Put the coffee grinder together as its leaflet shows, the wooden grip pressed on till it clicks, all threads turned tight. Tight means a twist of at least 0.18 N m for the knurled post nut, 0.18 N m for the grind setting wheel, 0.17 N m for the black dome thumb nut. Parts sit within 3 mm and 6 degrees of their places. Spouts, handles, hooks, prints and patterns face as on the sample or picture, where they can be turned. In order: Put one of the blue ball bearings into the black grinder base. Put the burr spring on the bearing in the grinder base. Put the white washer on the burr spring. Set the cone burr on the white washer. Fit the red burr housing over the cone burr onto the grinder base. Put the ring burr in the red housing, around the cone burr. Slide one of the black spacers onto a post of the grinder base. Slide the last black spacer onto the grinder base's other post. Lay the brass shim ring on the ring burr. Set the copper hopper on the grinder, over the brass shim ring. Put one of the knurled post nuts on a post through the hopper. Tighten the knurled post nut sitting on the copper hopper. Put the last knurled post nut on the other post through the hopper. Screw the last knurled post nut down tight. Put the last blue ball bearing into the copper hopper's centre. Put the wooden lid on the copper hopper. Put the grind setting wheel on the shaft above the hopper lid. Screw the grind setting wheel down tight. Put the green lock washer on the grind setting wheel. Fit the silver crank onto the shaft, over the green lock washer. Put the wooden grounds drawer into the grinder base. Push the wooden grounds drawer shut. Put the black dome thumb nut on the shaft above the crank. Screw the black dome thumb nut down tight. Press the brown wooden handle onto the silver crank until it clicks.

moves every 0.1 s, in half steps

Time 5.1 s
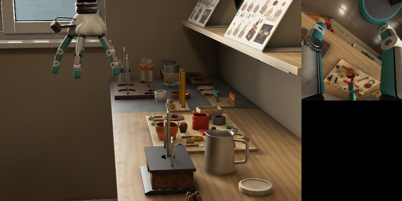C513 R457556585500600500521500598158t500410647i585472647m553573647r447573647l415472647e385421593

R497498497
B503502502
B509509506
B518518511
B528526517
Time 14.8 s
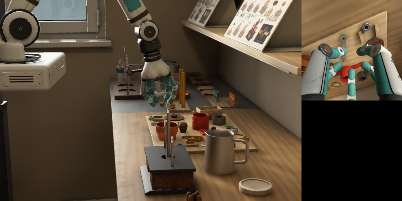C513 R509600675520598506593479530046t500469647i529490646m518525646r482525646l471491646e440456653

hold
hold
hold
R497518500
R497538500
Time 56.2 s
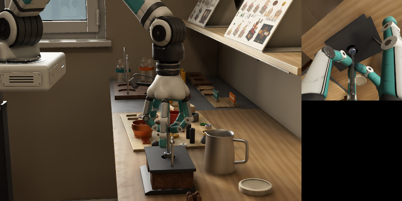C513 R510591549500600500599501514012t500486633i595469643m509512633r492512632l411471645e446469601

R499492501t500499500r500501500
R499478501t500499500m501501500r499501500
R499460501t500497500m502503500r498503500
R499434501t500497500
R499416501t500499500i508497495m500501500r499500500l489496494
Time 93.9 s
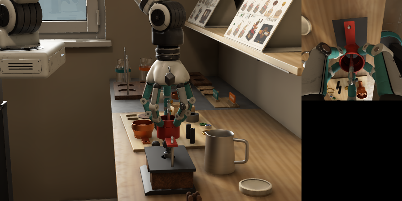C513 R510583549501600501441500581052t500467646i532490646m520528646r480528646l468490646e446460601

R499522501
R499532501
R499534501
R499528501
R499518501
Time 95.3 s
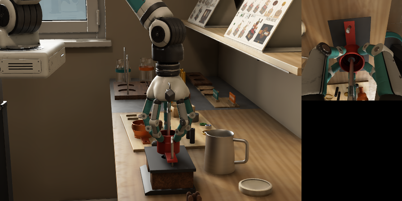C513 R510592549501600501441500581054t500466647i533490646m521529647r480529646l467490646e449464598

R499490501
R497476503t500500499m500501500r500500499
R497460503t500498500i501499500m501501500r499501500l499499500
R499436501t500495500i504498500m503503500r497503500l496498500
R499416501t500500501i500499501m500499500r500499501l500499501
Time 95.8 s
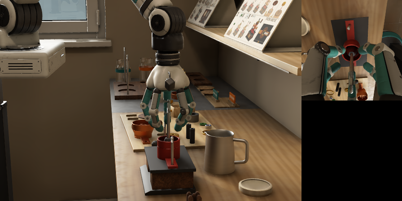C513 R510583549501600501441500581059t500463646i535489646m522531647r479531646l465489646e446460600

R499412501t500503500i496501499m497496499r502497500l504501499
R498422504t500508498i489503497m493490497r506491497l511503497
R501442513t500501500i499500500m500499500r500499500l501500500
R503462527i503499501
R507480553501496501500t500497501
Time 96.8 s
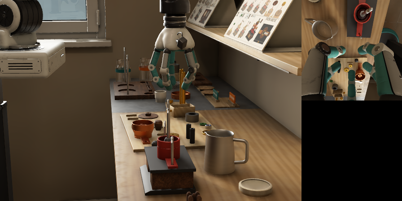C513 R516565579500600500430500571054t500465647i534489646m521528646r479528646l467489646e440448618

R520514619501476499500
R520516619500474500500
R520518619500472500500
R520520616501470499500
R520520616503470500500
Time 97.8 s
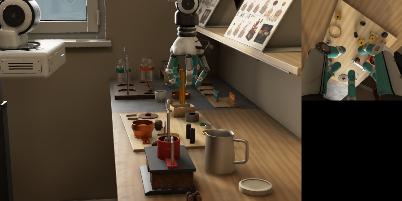C513 R529578644500600500403500524054t500465647i534489646m521528646r479528646l467489646e450451642

R519534612500474500500
R518538610500476500500
R517542606501480499500
R519544599501482499500
R515544583503486500500
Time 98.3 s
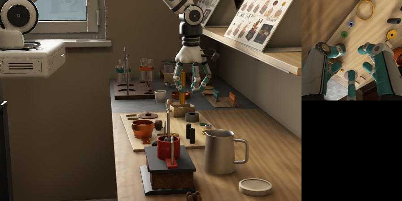C513 R535590674500600499400500502054t500465647i534489646m521528646r479528646l467489646e459461656

R511542563503490500500
R506536543501494499500
R503526527
R502512511
R499502501
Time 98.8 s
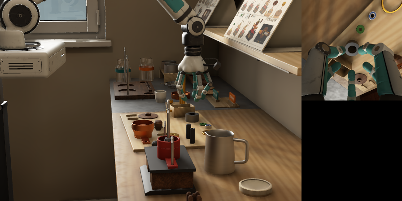C513 R538599686500600500400500497054t500465647i534489646m521528646r479528646l467489646e464469662

hold
hold
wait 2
R499498496
R497498494
hold
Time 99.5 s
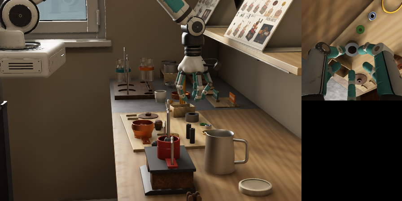C513 R538599686500600500400500497054t500465647i534489646m521528646r479528646l467489646e464469662

hold
hold
R499518499
R499540499500498500500
R499558499
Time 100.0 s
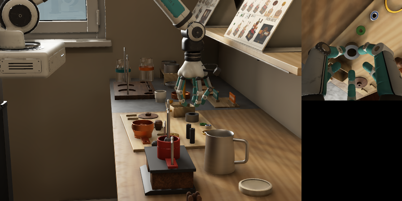C513 R538605686500600500400500496054t500465647i534489646m521528646r479528646l467489646e466471662

R499562499
R496550498
R496532498
R499514499
R499502499
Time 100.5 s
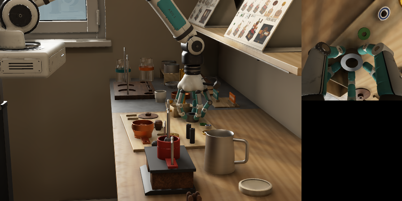C513 R537615686500600500400500496054t500465647i534489646m521528646r479528646l467489646e470478664

hold
Rt500502500i499500500m499499500r501499500l501501500
Rt500505500i496502500m497496500r503496500l504502500
Rt500505500i492503500l505501500
Rt500505500i496501500m497496500r503496500l505501500
Rt500500499i500499500m500501500r503496500l505501500
Rt500503498i495501498m498497498r502497498l504501498
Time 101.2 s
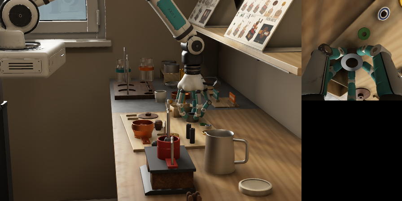C513 R537615686500600500400500496047t500468647i531490647m519526647r482525647l471491647e470478664

Rt500508497i488504495m493490495r506492495l510503495
Rt500513495i481507491m489485492r510487492l516505492
Rt500513495i480507491m489484492r511486492l517506492
hold
hold
R497478494
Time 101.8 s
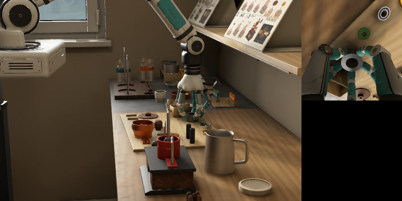C513 R537615686500600500400500496043t500471646i529491646m517525646r482524646l472491646e470478664

R495458486500502500500
R491436463500506500500
R486424437500510500500
R482420414500516500500m491484493
R480424400500522500500
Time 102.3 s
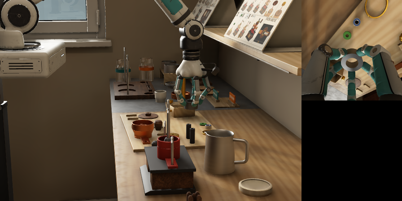C513 R535599673500600500400500504043t500471646i529491646m517525646r482524646l472491646e463465656

R479430393500526500500
R478436388500528500500
R477442387499530501500
R477444384499530501500
R477448381500532500500
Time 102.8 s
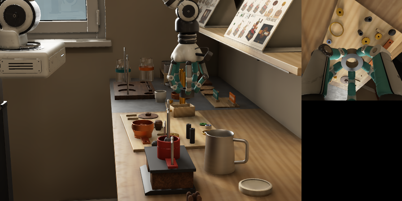C513 R529582643501600500405500531043t500471646i529491646m518525646r483524646l472491646e451452641

R475452380500534500500m491483492l516505493
R475454380499534501500
R475456380499534501500
R475460380499534501500
R475462380499534501500
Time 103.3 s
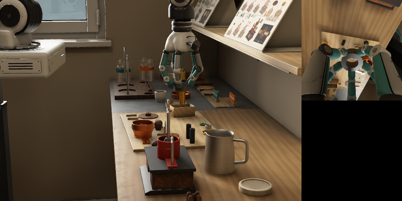C513 R522570610500600501420500560043t500470646i529491646m518524646r483524646l472491646e442447629

R477464378500534500500
R476466377499532499500
R474470375499528501500
R476472377499526501500
R475476380499524501500
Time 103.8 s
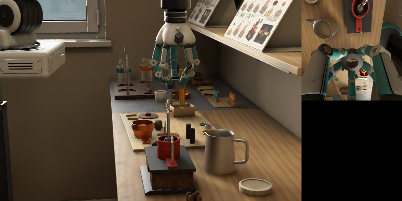C513 R516562576500600501441500581043t500470646i529491646m518524646r483524646l472491646e438447617

R475480385499522499500
R479488398499516499500
R482496417499512501500
R488506444
R493512468i481507491r511487493l516504493
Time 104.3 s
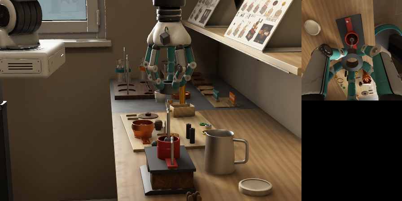C513 R511560550500600501453499588043t500470646i529491646m518524646r483524646l472491646e439452607

R496506487499500499500
hold
hold
hold
hold
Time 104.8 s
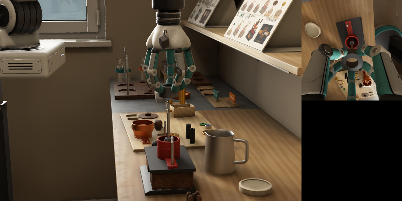C513 R510561548500600500453500588043t500470646i529491646m518524646r483524646l473491646e439453606

hold
R497498503
R497498505
hold
hold
hold
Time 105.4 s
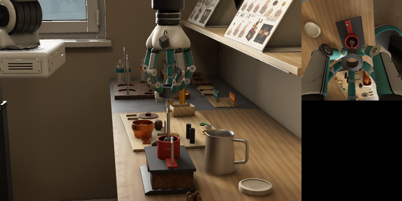C513 R510561549500600500453500588043t500470646i529491646m518524646r483524646l473491646e439452606

R499518501
R499540501500502500500
R499554501
R497560500
R497564500
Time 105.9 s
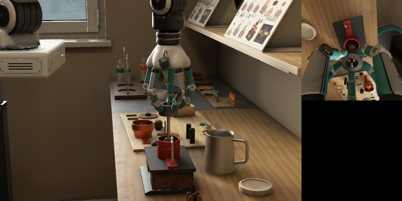C513 R510575549500600500454500589043t500470646i529491646m518524646r483524646l473491646e443456603

R499564501
R499562501
R497558503i481508491m491483491r511488493
R496544501
R499528501
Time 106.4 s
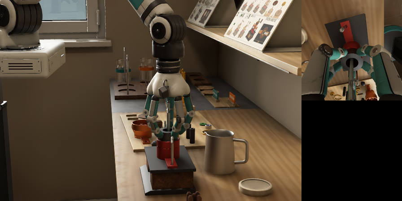C513 R510591549500600500454500589043t500470646i529491646m518524646r483524646l473491646e448463599

R499510501
R497500503
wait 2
Rt500509496i486505494m493487494r508490495l512503495
Rt500503499i495502498m497495498r503497499l504501499
R499494501t500499500i501500500m500501500r500501500l499500500
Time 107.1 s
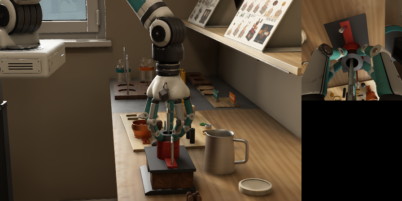C513 R510592549500600500454500589044t500470646i530491647m518525646r483524646l472491646e449464598

R499490501
R499476501m501500500r500501500
R499456501t500499500i500500499m501500500r499500500l499500500
R497432500t500496500i503499500m502502500r497503500l496499500
R497414500t500501500i498500500m499499500r500499500l501500500
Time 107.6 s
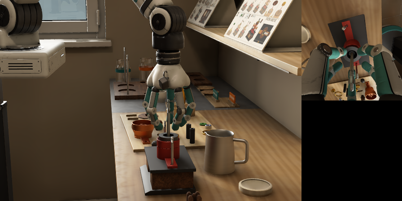C513 R510583549500600500454500589049t500467646i531490646m520526646r481526646l470491646e446460601

R499410501t500506500i494501500m496496500r503496500l505501500
R500418506t500510500i491503500m494493500r505492500l509503500
R503440519500498500500t500511500i490503500m493491500r506491500l510503500
R507462534500496500500t500501499i497501499m498497499r501498499l502501499
R515482562500492500500t500506497i491503496m494492496r505493496l508503496
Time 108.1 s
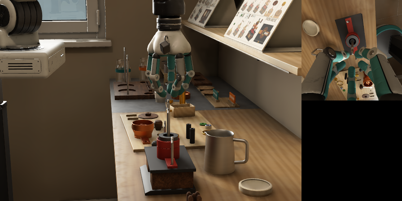C513 R511564553501600500452500588029t500478646i522493646m513518647r486518646l478493646e440452607

R525498588500486500500t500502500i498501500m499498500r501499500l502501500
R530512605500480500500i498500501m499498501r501499501
R532522614500476500500t500501502i500500502m500500502r500500502l500500502
R530530615500472500500t500501500i497501499m498497499r502498499l503501499
R532536614500470500500t500507497i489504495m493491495r507491495l510503495
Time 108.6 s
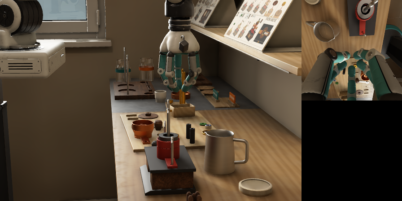C513 R520568581500600499436501577023t500481646i518494646m511515646r488516646l481494646e443450618

R531544609500470500500t500501500i500500501m500500501r501499500l500500501
R529548608503470500500t500503499i497501499m498498499r501498499l503501499
R528554604503472500500t500497502i505498503m503504503r497503503l496499503
R526558595501476499500m502503501
R520558579501482499500
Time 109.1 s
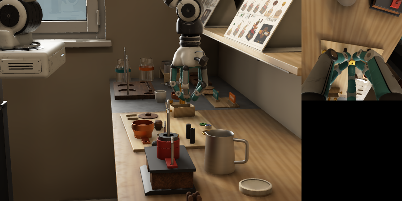C513 R529583610500600499418500557019t500482646i517494646m510514646r489514646l483495646e453455628

R516552560501486499500
R511542539501492499500r500501500
R504532523500496500500
R501516510
hold
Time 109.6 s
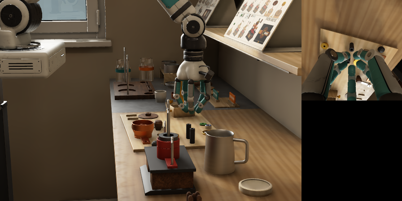C513 R532594620499600499414500550021t500481647i518494647m511515646r489515646l482495647e459460631

hold
hold
hold
R497498497
R499498496
hold
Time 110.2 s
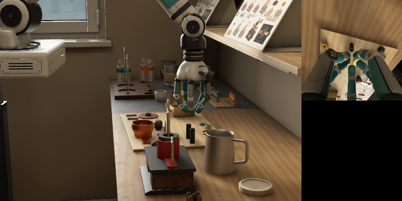C513 R532594620500600500414500551022t500481647i518494647m511515646r489515646l482495647e459460631

hold
hold
R497510500
R497526500501500499500
R499542499
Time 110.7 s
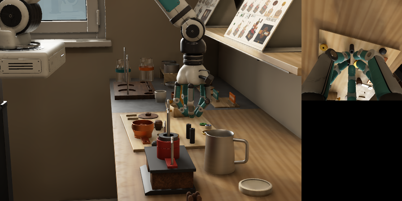C513 R532598620500600500414500551022t500481647i518494647m511515646r489515646l482495647e461461631

R499552499
R497550500
R497542500
R497530500
R497518500
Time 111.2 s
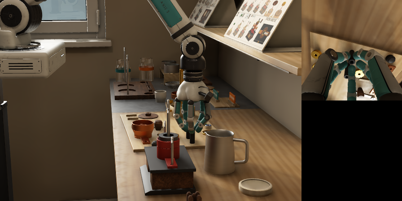C513 R532609620500600500414500551022t500481647i518494647m511515646r489515646l482495647e466468630

R497508500
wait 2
Rt500502500i498501500m499499500r501499500l502500500
Rt500505500i495502500m497496500r503496500l505501500
Rt500505500i494502500
Rt500506499i494502499m497496500r503496500l505502499
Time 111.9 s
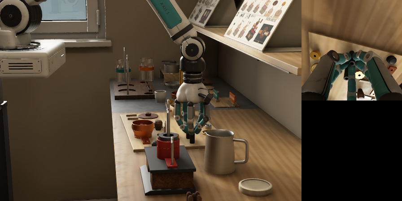C513 R532610620500600500414500551015t500485647i515495647m509513647r491513647l486495647e467469630

R499498499t500502500i494502499m500499500r503496500l506502500
Rt500502499i497501498m499498499r501498499l503501499
Rt500505497i492502496m495494496r504494496l507502496
Rt500508495i488504492m492490493r506491493l511504492
Rt500509495i486504492m492489492r507490492l512504492
